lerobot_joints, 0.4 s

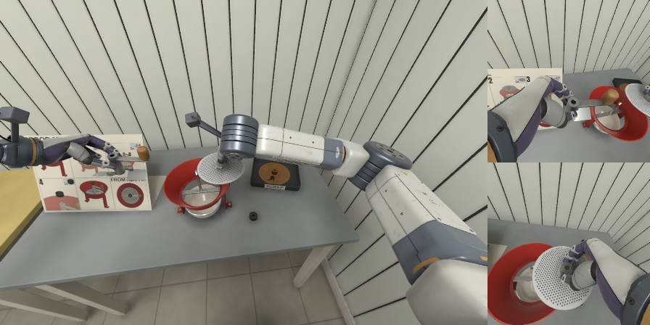R joints 78 24 -72 114 43 -97 109, 543 7 1033, 14 36 -92, 93 -37 0, 21, tips 16 30 124, 24 65 125, 7 66 125, -10 43 56, -22 41 51. L joints 49 78 -37 110 95 -53 44, 541 300 1075, 5 -64 -77, -100 -8 0, 16, tips 15 -30 124, 24 -61 125, 5 -62 124, -10 -43 56, -22 -42 50. Torso joints 679. Base. Camera 133 -11 1398, 74 -9 -67, -13 -99 0
{"right_j1.pos": 78.2, "right_j2.pos": 23.8, "right_j3.pos": -72.2, "right_j4.pos": 114.3, "right_j5.pos": 42.9, "right_j6.pos": -96.9, "right_j7.pos": 108.5, "right_grip.pos": 21, "right_thumb_x.pos": 15.5, "right_thumb_y.pos": 29.6, "right_thumb_z.pos": 124.2, "right_index_x.pos": 23.7, "right_index_y.pos": 64.8, "right_index_z.pos": 125.3, "right_middle_x.pos": 6.7, "right_middle_y.pos": 65.5, "right_middle_z.pos": 124.9, "right_ring_x.pos": -10.0, "right_ring_y.pos": 42.5, "right_ring_z.pos": 55.8, "right_little_x.pos": -21.7, "right_little_y.pos": 41.4, "right_little_z.pos": 51.0, "left_j1.pos": 48.6, "left_j2.pos": 78.1, "left_j3.pos": -36.9, "left_j4.pos": 110.1, "left_j5.pos": 94.9, "left_j6.pos": -52.5, "left_j7.pos": 44.4, "left_grip.pos": 17, "left_thumb_x.pos": 14.5, "left_thumb_y.pos": -30.2, "left_thumb_z.pos": 124.3, "left_index_x.pos": 24.1, "left_index_y.pos": -60.7, "left_index_z.pos": 125.3, "left_middle_x.pos": 5.4, "left_middle_y.pos": -62.0, "left_middle_z.pos": 124.4, "left_ring_x.pos": -10.1, "left_ring_y.pos": -42.7, "left_ring_z.pos": 55.8, "left_little_x.pos": -22.0, "left_little_y.pos": -42.1, "left_little_z.pos": 50.5, "t1.pos": 679.2, "forward.pos": 0.0, "left.pos": 0.0, "turn_left.pos": 0.0}

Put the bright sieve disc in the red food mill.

{"right_j1.pos": 79.0, "right_j2.pos": 13.9, "right_j3.pos": -73.4, "right_j4.pos": 103.2, "right_j5.pos": 42.5, "right_j6.pos": -89.9, "right_j7.pos": 101.4, "right_grip.pos": 6, "right_thumb_x.pos": 18.1, "right_thumb_y.pos": 49.6, "right_thumb_z.pos": 118.0, "right_index_x.pos": 22.0, "right_index_y.pos": 54.2, "right_index_z.pos": 122.3, "right_middle_x.pos": 6.1, "right_middle_y.pos": 56.5, "right_middle_z.pos": 121.2, "right_ring_x.pos": -10.1, "right_ring_y.pos": 42.8, "right_ring_z.pos": 55.6, "right_little_x.pos": -21.3, "right_little_y.pos": 41.4, "right_little_z.pos": 50.9, "left_j1.pos": 48.8, "left_j2.pos": 78.1, "left_j3.pos": -36.8, "left_j4.pos": 110.2, "left_j5.pos": 95.0, "left_j6.pos": -52.7, "left_j7.pos": 44.6, "left_grip.pos": 1, "left_thumb_x.pos": 18.3, "left_thumb_y.pos": -57.9, "left_thumb_z.pos": 113.4, "left_index_x.pos": 20.9, "left_index_y.pos": -43.9, "left_index_z.pos": 118.4, "left_middle_x.pos": 5.8, "left_middle_y.pos": -51.4, "left_middle_z.pos": 119.9, "left_ring_x.pos": -10.6, "left_ring_y.pos": -42.3, "left_ring_z.pos": 56.6, "left_little_x.pos": -21.6, "left_little_y.pos": -42.1, "left_little_z.pos": 50.3, "t1.pos": 677.6, "forward.pos": 0.0, "left.pos": 0.1, "turn_left.pos": 0.0}
